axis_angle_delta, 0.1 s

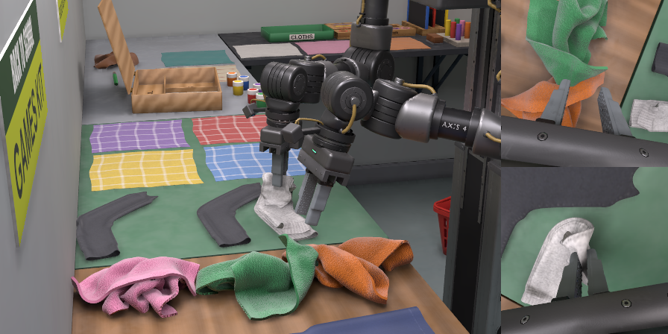R 351 -59 860, 5 -1 -100, -61 -79 -2, 9. L 376 246 916, 31 3 -95, 10 -99 0, 37. Base. Camera 705 1404 1437, -18 -92 -34, -98 20 -1

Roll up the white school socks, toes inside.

right position: 0.4 0.8 0.7; rotation: -0.67 0.42 0.61 6.5; gripper: 0.5
left position: 0.0 0.0 0.0
base: 0.0 0.0 0.0
